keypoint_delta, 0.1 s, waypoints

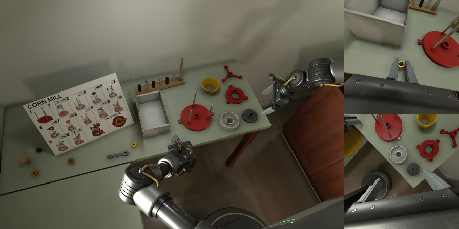R 451 895 583, -33 94 9, 27 0 96, 110. L 43 1096 474, -21 64 74, 96 0 27, 17. Base. Camera 1128, 2 87 50, 100 -2 0

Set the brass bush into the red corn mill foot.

R500500500 L508483502492499498509500503
